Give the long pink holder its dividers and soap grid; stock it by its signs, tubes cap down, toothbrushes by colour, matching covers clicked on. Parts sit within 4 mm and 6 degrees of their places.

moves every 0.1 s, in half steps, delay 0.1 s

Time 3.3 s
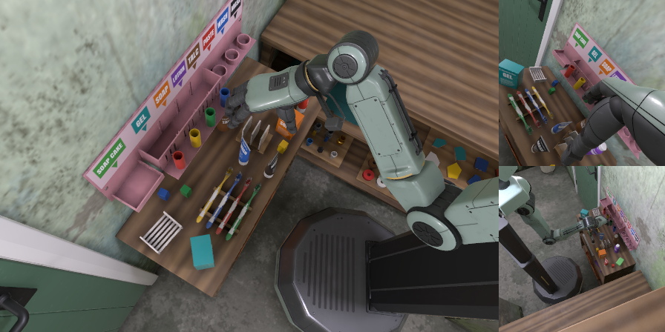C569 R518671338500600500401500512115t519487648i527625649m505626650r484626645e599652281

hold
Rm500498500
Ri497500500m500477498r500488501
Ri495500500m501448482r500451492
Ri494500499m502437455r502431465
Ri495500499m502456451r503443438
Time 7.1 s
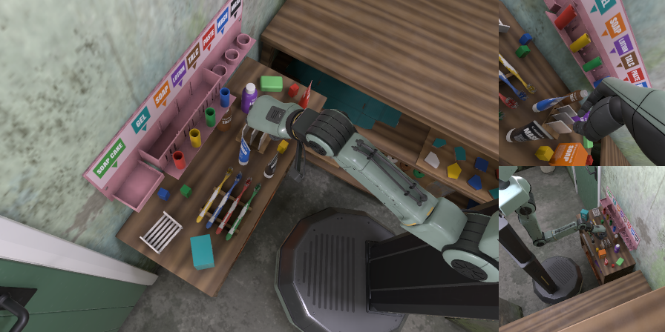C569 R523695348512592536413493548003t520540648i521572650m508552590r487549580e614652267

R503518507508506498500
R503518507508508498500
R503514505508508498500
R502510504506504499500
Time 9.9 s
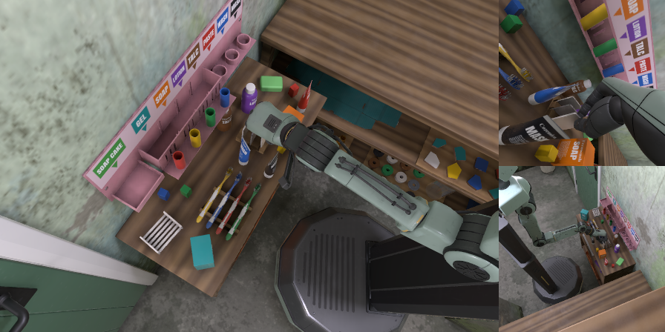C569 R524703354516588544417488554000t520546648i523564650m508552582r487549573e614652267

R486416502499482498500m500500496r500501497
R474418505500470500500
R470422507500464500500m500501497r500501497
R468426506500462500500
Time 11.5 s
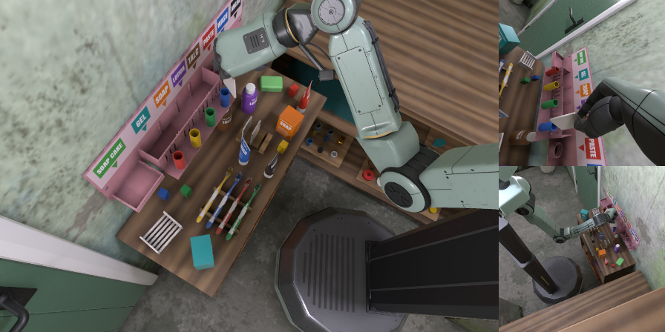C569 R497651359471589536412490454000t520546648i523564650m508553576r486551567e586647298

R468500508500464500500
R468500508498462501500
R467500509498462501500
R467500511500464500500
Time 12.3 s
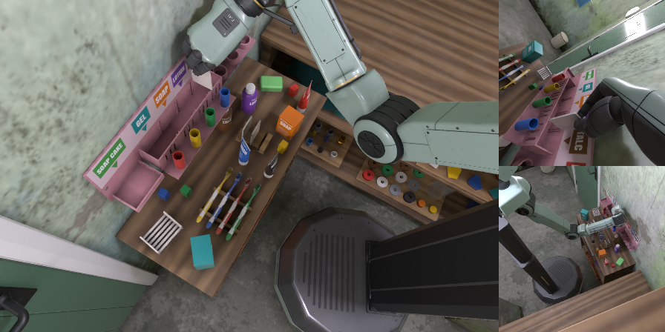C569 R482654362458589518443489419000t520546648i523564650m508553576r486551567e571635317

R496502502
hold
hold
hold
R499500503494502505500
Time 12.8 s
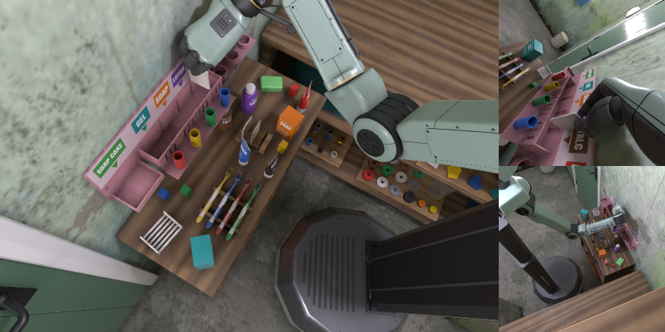C569 R482654363458589518442489419000t520546648i523564650m508553576r486551567e571634318

R497502503489504510500
R498506505492504506500
R499508503
R499508498
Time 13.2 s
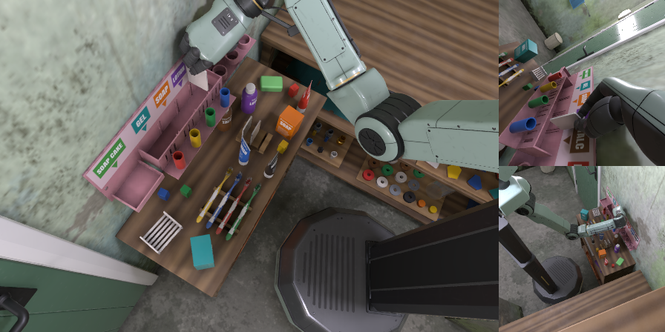C569 R481655363455588514441483421000t520546648i523564650m508553576r486551567e572634318

R499510498
R499512498
R500512500
R500508500
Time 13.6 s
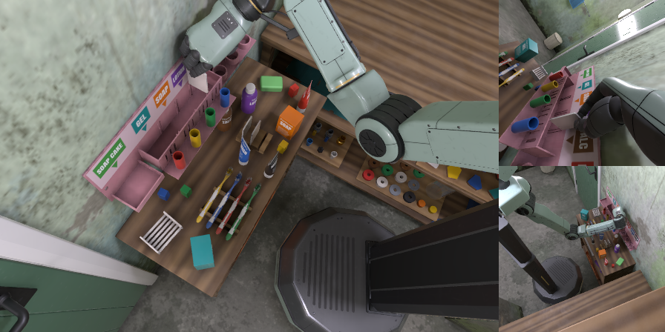C569 R481657363455588514441483421000t520546648i523564650m508553576r486551567e572635318

hold
hold
R500520500
R500538500
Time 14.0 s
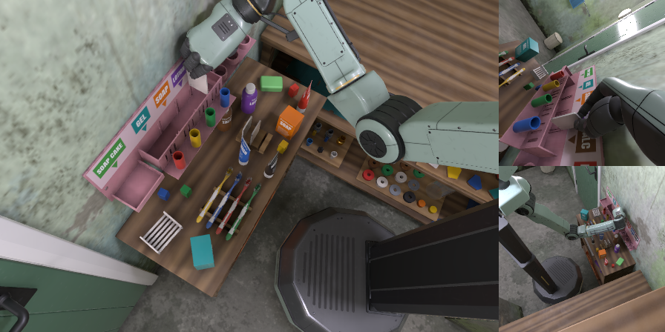C569 R481658363455588514441483421000t520546648i523564650m508553576r486551567e572635317

R500544500
R500540500
R500532500
R500520500
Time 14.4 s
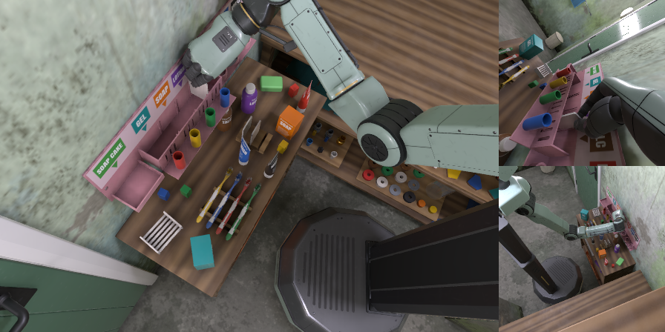C569 R481667363455588514441482421000t520546648i523564650m508553576r486551567e573636316

R500508500
hold
Rt503510497m500501500
hold
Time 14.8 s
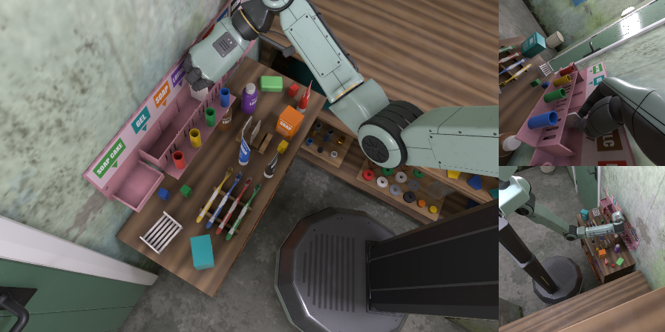C569 R481670363455588514441483421000t520546648i523564650m508553576r486551567e574636316

Rt502507498i501493498
R500502500t500502499i500498499m500499500
Rt499500500i500500499
Rt500499500i500501500
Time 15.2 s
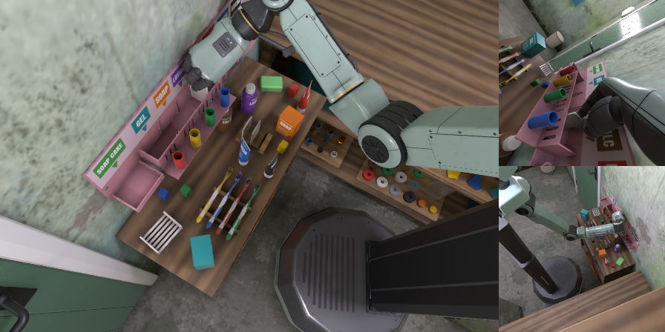C569 R481670363455588514441483421000t520545648i523564651m508554576r486551567e574636316

R502496499
R512478497t500499500i500501500
R523462492500502500500t501497500i500503500
R534470487500514500500t500494500i499508499m500500502r500499504
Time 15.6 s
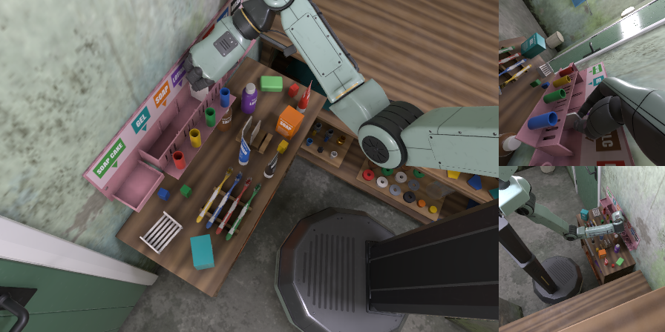C569 R483667363455588515441483421000t520544648i523566651m508553576r486551567e575637315

R543490482499526498500t500496500m500500505r500499506
R544508480499534498500i499504500m500497507r501499506
R539518480500536500500t500501500m500499508r501499506
R537522481499536498500m500501505r500499506
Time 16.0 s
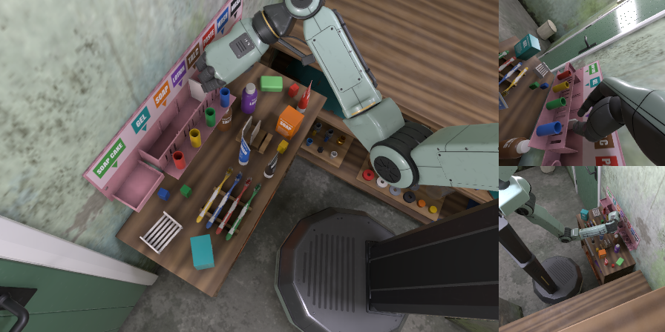C569 R491665360459588522428483432004t520539648i522573650m508552581r486550573e582643306

R538522482501536497500m500502504r500499505
R536522483501536497500m500500503
R536524483502538499500m500500503
R534524484502538499500m500500502
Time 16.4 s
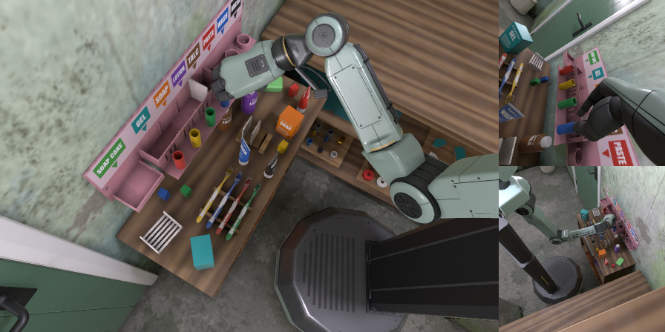C569 R500670356468589532412484455004t520540648i522573650m508553587r487549579e593650292

R531526486501536497500
R525530488501536497500
R524534489501536497500
R521536493502536499500
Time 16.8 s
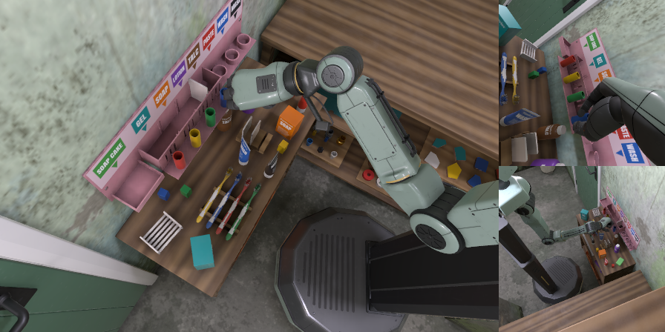C569 R507676354479589540403486482004t520540648i522573650m508553589r487549580e602652279

R517538494502536499500
R514540496501536497500
R513542499501536497500
R511544499502538499500
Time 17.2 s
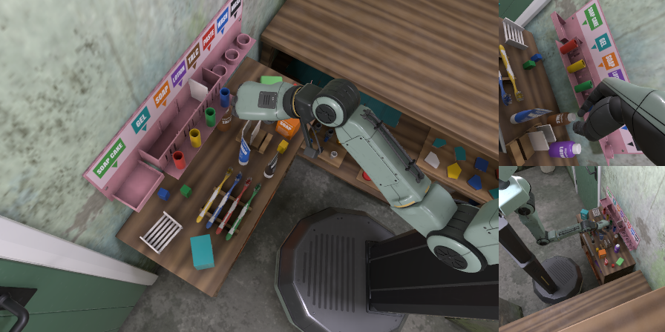C569 R512684353493589545401487510004t520540648i522573650m508553589r487549580e608653272

R511542499502538499500
R511542499499536498500
R511540499499534498500
R508534498502530499500
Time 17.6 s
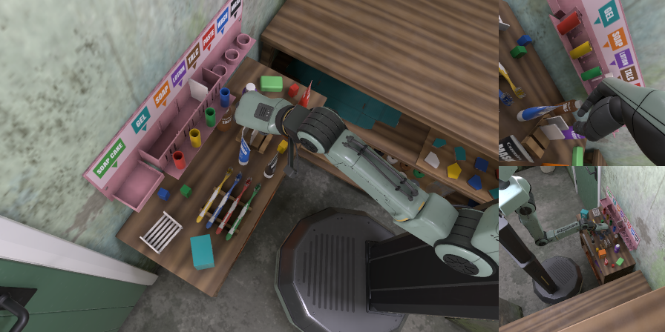C569 R515694353507589545408488537004t520540648i522573650m508553589r487549580e610653270

R506526499502524499500
R504516500499514498500
R503508501499506498500
hold
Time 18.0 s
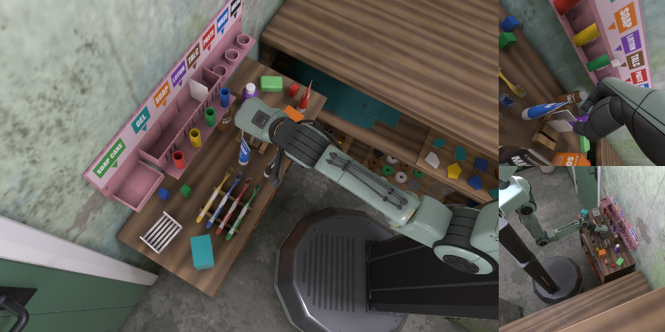C569 R517700353515589543416489553004t520540648i522573650m508553589r487549580e609653271

hold
hold
R502522504
R504544509
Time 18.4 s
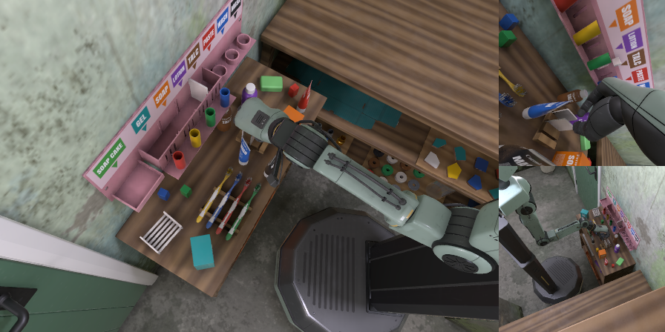C569 R517700353516589543416489554004t520540648i522573650m508553589r487549580e609653271

R505548511
R504538509502500499500
R502524504
R501512502t500501500i500498500
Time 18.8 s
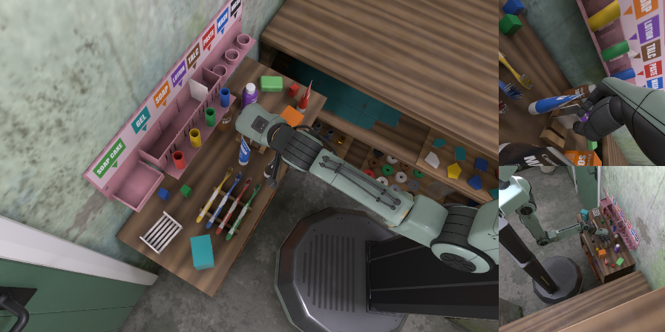C569 R518710355517589543416489554004t520540648i522573650m508553589r487549580e609653271

R499504503t500504500i500495500
R498502501i500495500
R498502501t500504500i501494500
R498500501t500504500i501494500
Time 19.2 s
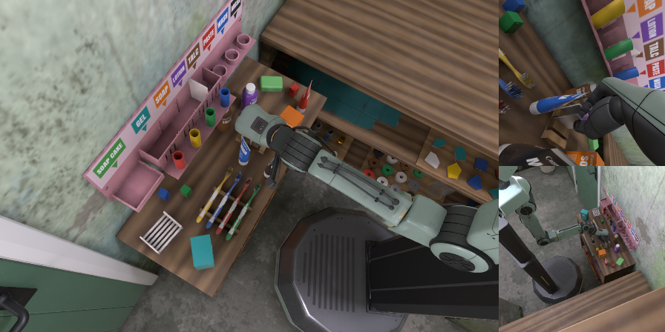C569 R518711355517589543416489554000t520544648i522568650m508553589r487549580e608653272

R498500501i501495500
Rt499500500i500498499
Rt500504499i501494498m500500499r500500499
Rt501509497i501492497m500500496r500500496
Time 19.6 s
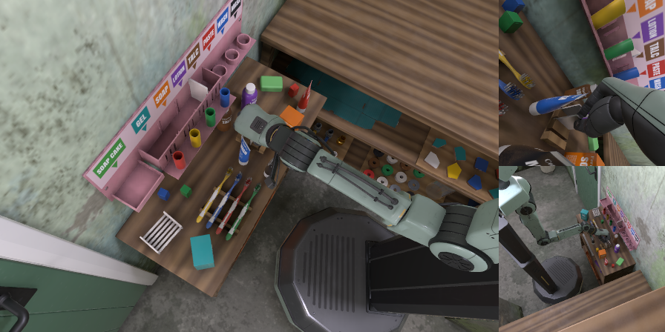C569 R517711355517589543416489554000t519544649i523562650m508553589r487549579e608653272

R500496500t502513496i501493497
R500476500i501494497m500500496r500500496
R500450500t501511496i501495497m500500496r500500497
R500430500500498500500i501495497m500500496r500500497
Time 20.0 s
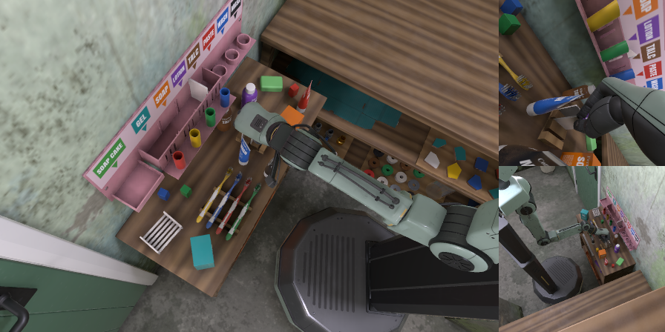C569 R517707355517589544416489554000t519544649i523561650m508553584r487549575e608653272

R497420499500494500500t502511496m500500496r500501497
R489424494500482500500
R482436489500470500500m500500496r500501497
R479444488500464500500
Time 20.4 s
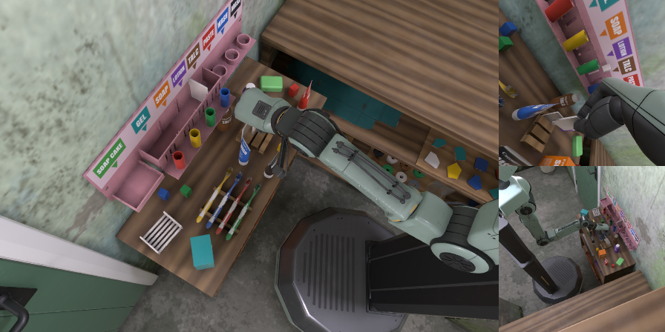C569 R515691354512588545411489545000t519543649i523561650m508553580r487550571e609653271

R477446489500462500500i501496498m500501497r500501497
R478448490500462500500
R478450490500462500500
R478450490498462501500
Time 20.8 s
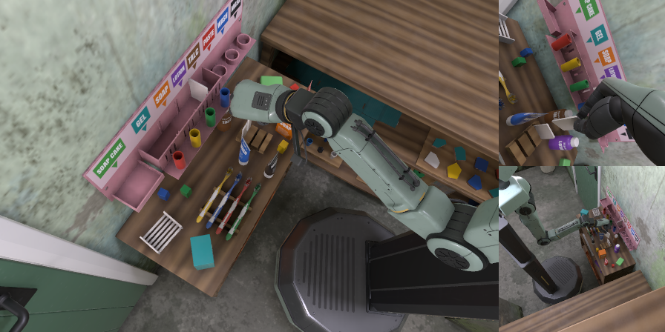C569 R510679352498588547402489517000t520543649i523561650m508554576r487551568e607653272

R478448490497462499500
R480448490499462498500
R478448490500462500500
R478450490498462501500
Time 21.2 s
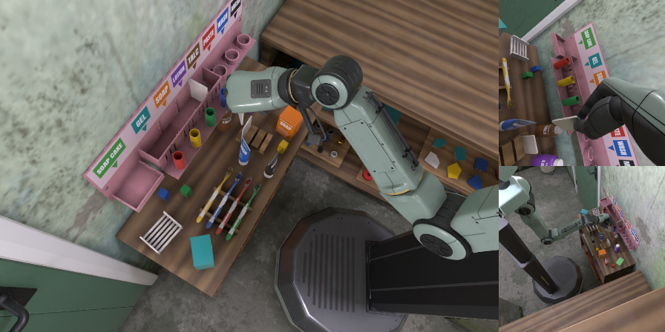C569 R505667349485588545401489488000t520543649i523561650m508554576r487551568e602652277

R478450490497462499500
R476450491499462498500
R474452492499462498500
R473456495497462499500
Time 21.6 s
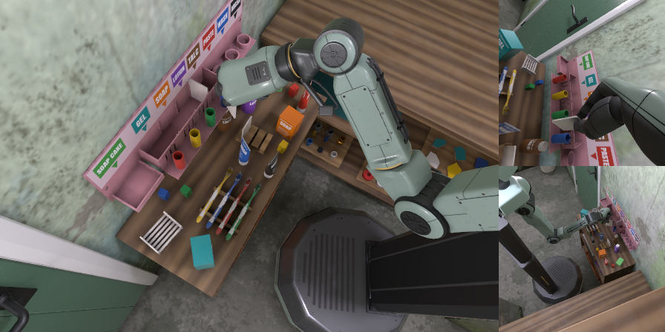C569 R499656347473588539409490460000t520543649i523561650m508554576r487551568e593651287

R468464497497464499500
R461476501497464499500t503512497i500496498r500501499
R456488505498462501500
R447502509500462500500
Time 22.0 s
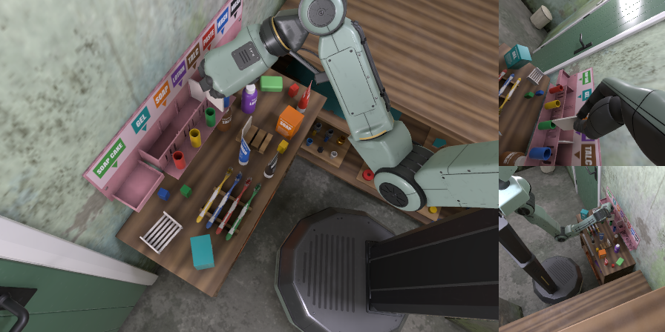C569 R490649346462588527427489433000t520543649i523561650m508554576r487552567e580645301

R442514513500464500500
R447520514500474500500
R458520515500484500500
R475514512
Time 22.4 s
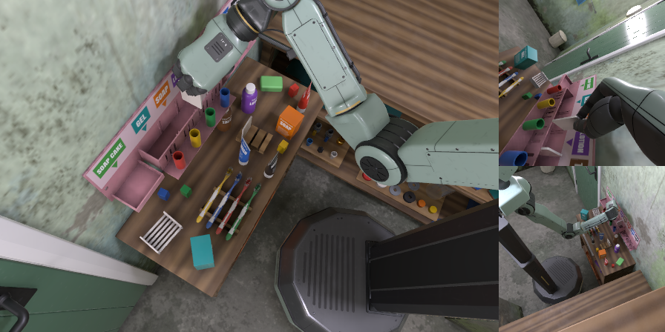C569 R479653348458589519441490420000t520543649i523561650m508554576r487552567e573639308

R489508505
R496502502
R500500500500500500500
hold
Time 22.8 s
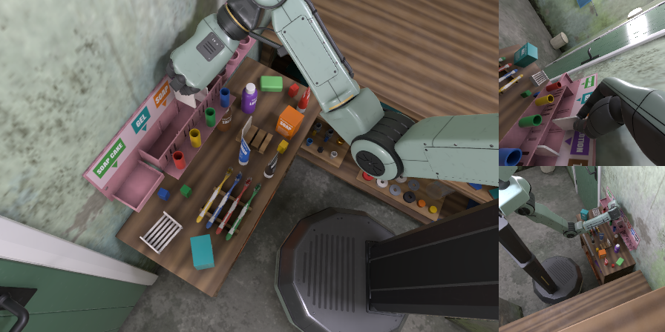C569 R476654349457589519443490419000t520543649i523561650m508554576r487552567e570637310

hold
R497502499500504500500
R494502496500508500500
R494504496500506500500t503513496i500497498
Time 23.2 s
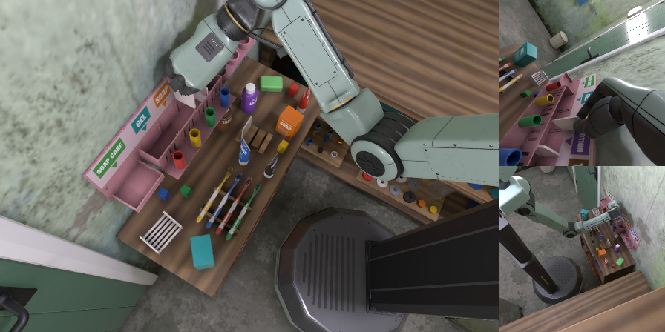C569 R476654349458589519441489420000t520543649i523561650m508554576r487552567e570638310

R497508499
R500510500
R501510502
R500512500
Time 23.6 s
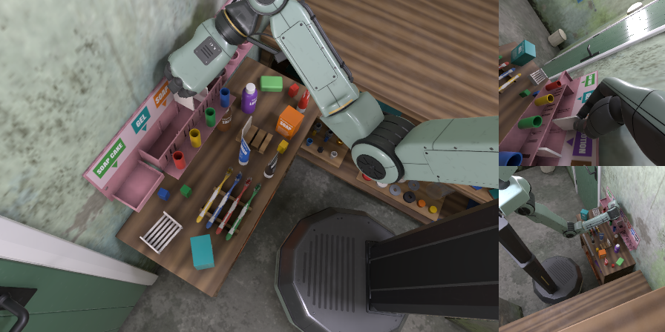C569 R475656349458589520440490421000t520543649i523561650m508554576r487552567e570638309

R500512500
R500508500
hold
hold
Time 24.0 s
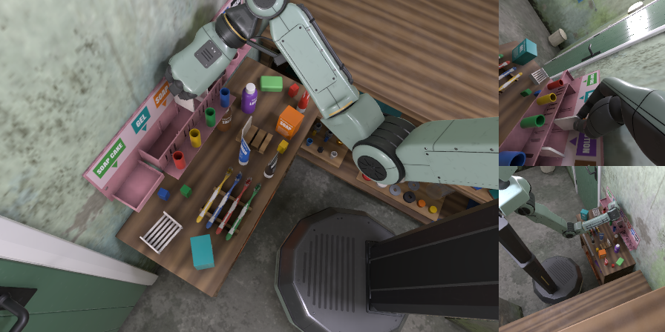C569 R475658349458589520440490421000t520544649i523561650m508554576r487552567e571639309

hold
R500518500
R500536500
R499544498
R500542500
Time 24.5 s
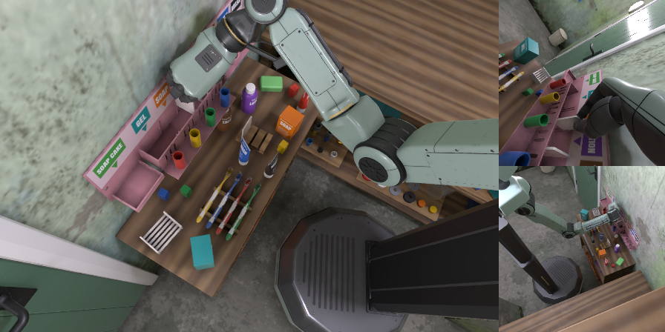C569 R475662349458589520440490421000t520543649i523561650m508554576r487552567e572639308

R502532499
R502520499
R500510500
hold
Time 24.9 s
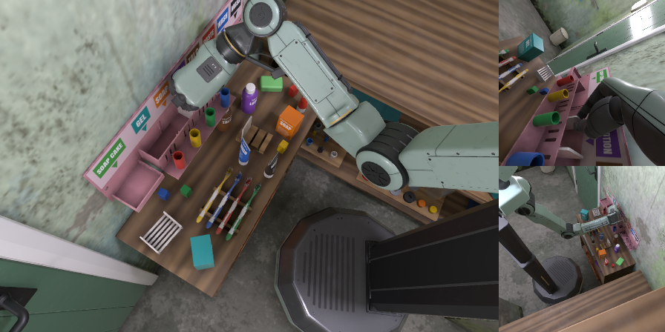C569 R475669349458589520440489421000t520544649i523561650m508554576r487552567e573640306

hold
Rt502510497i500499499
R500502500t501503499i500499500
Rt500499500i500501500
R502496499
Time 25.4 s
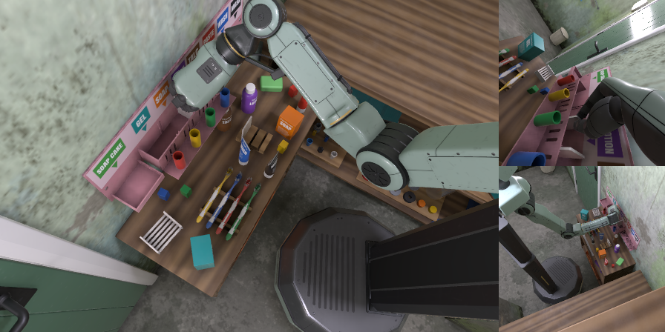C569 R475670349458589520440490421000t520543649i522562650m508554576r487552567e573640306

R505476496i500501500
R508458490
R506460460500502500500t500499499i499504501
R499476428499504498500t501496499i499509501m500499502r500499502
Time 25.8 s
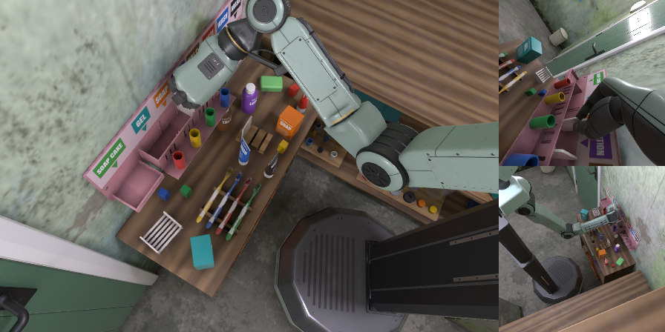C569 R476664347458589520440490421000t519540649i523560650m508554576r487552567e573640306

R493492404t502496498i497518502m500499507r500498506
R485504388497502499500t506507498i498513501r500499506
R481518383497504499500t508514498i499507499m500500507r500499507
R481522397t501505500i500501499m500500506r500499506
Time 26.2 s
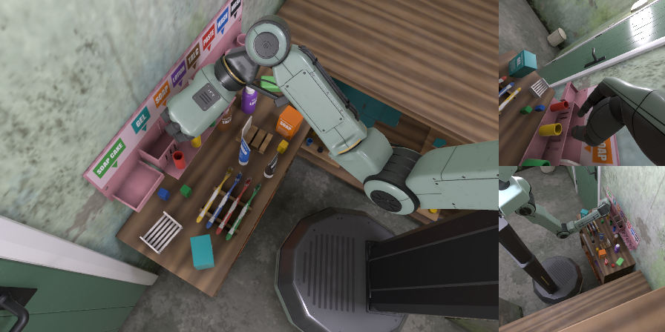C569 R475663327460589521437490423012t520532648i521573651m508553583r487550573e577645296

R479534408498504501500t499503500i500500499m500499504r500498505
R477546416497504499500t499502501m500500503r500499503
R475558421497504499500t499503501m500500502
R469568428t500503500r500500501
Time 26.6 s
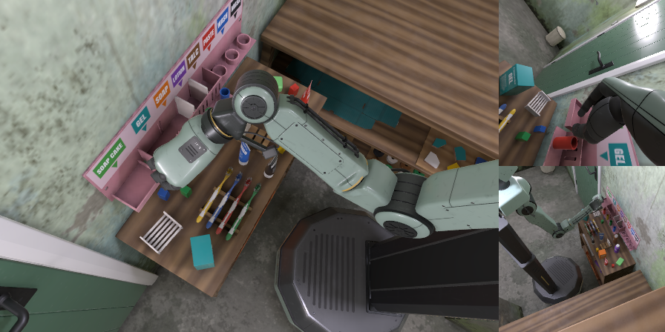C569 R469673304462590522434490425008t520536649i521574650m508552589r487548579e582649284

R468576436498502501500t500503500
R467580443498502501500
R467582447498502501500
R466582450
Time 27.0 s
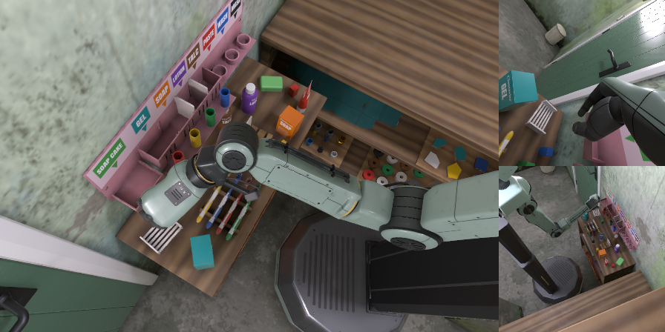C569 R463688292463590522433490427005t520539649i521574650m508552589r487548580e582649280

R465582448499502503500
R468580449501504502500
R474568457500502500500
R479550470
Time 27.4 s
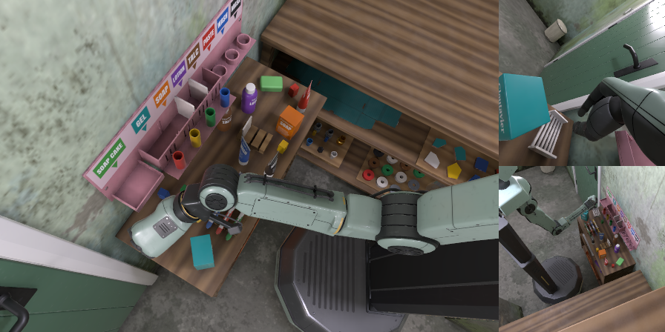C569 R455708280464590523431491428005t520539649i521574650m508552589r487548580e578648277

R485528483
R494516492498502501500
hold
hold
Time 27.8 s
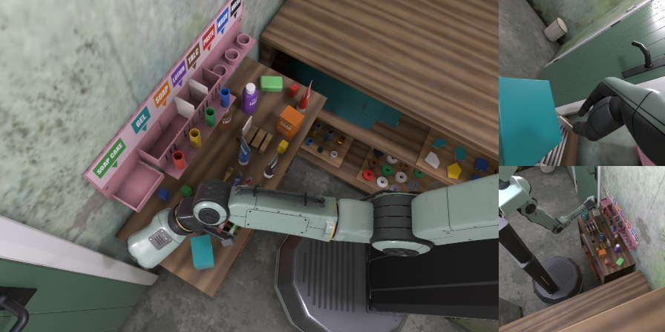C569 R453712277464590522431490429005t520539649i521574650m508552589r487548580e576647277

hold
hold
R495522503
R492544506
R490546507501500502500
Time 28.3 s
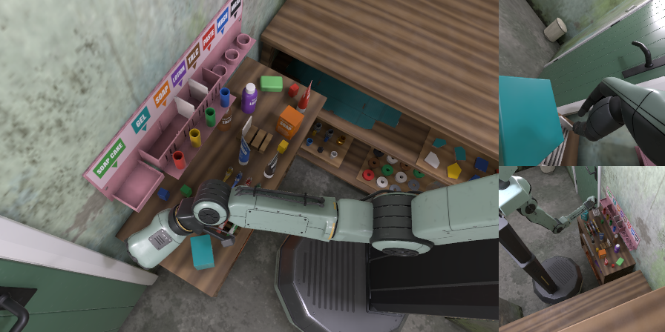C569 R453714278464590522431490429005t520539649i521574650m508552589r487548580e575647277

R491538504
R496524502
R498510501t500502500i500499500
R501506502t500505500i501496500
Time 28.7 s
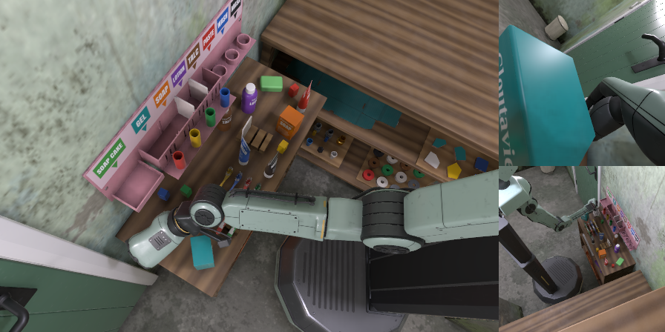C569 R451722279463590522431489429005t520539649i521574650m508552589r487548580e571646278

Rt500505500
Rt500505500i501495500
Rt500505500i500496500
Rt500505500i500496500
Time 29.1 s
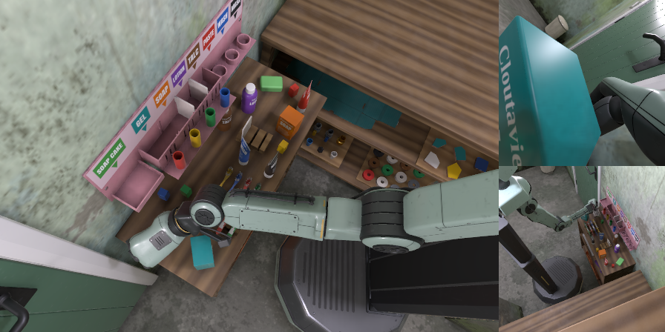C569 R451723279463590522431489429000t520544649i522569650m508552589r487548580e570646278

Rt499505499i500495500
R500496500t500505498i501495498
R500470500t501512495i502488495m500500497r500501497
R500440500t502519492i503482492m500500496r500500496
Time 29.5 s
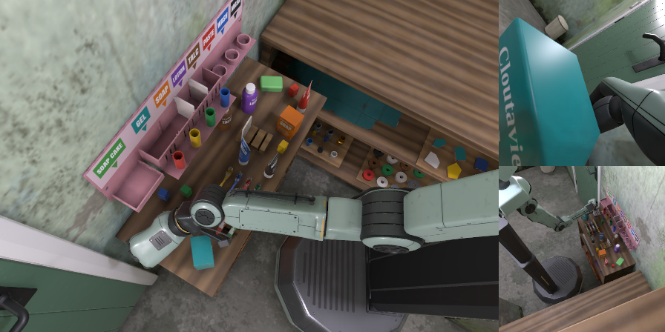C569 R451722279463590522431489429000t519547649i522566650m508552589r487548579e572646278

R507418501500498500500t502520492i503481492m500500496
R514408502500496500500m500500496r500500497
R527402505500494500500m500500496r500500497
R535398508499492498500m500500496r500500497
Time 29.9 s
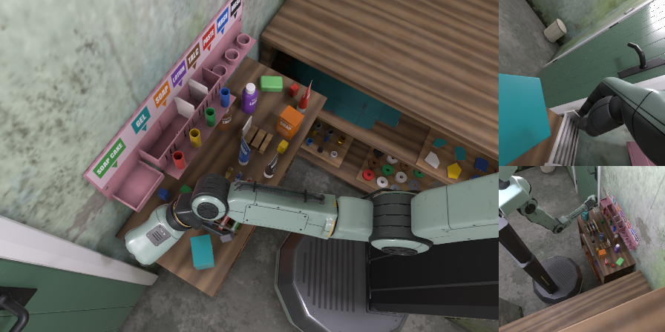C569 R453703279462590522433489427000t519549648i522566650m508552583r487549575e578648277

R536398512501490497500m500500496r500501497
R531398514501490497500m500500496r500501497
R514402525499490498500
R491410537499490498500t503519493m500501497r500501497
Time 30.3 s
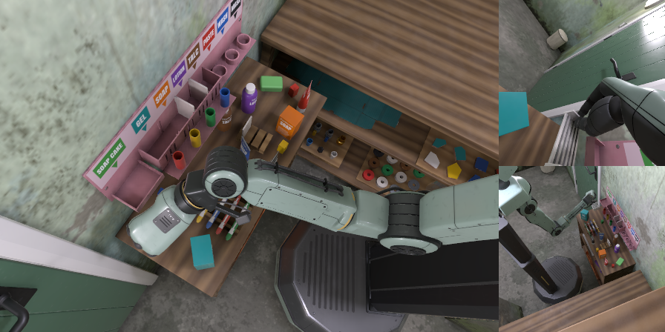C569 R461681282461590519438490422000t519549648i522566650m508553578r487550571e579648279

R456440553499492498500
R429472561499494498500
R433494551r500501499
R452506533500498500500
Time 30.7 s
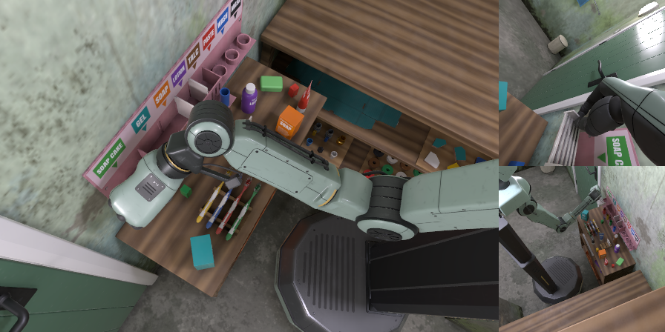C569 R450670293461590517442490419000t519549648i522566650m508554576r487550568e564642286

R473508517
R488506508
hold
hold
